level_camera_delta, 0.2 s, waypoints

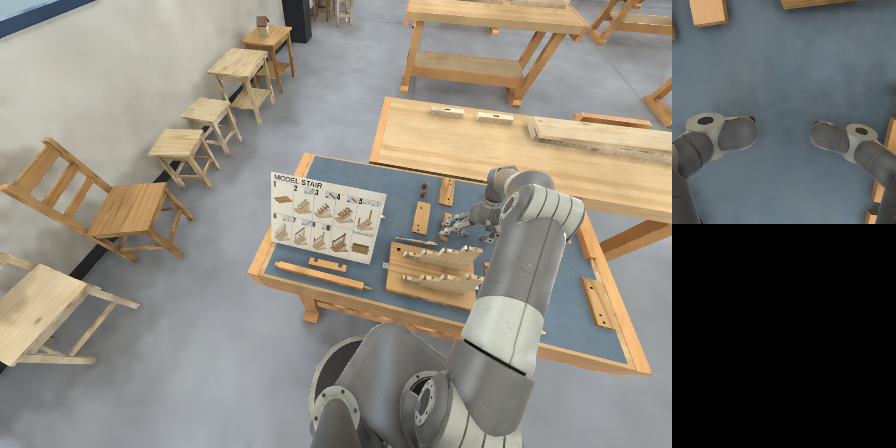R 570 840 467, 4 96 -26, -92 14 36, 39, tips 0 -32 158, 30 125 157, 0 30 160, -30 125 156. Base. Camera 869, 0 84 54, 100 0 0

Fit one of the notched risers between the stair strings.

R515505495500500501499i500500500m500500500r500499501 B500500500
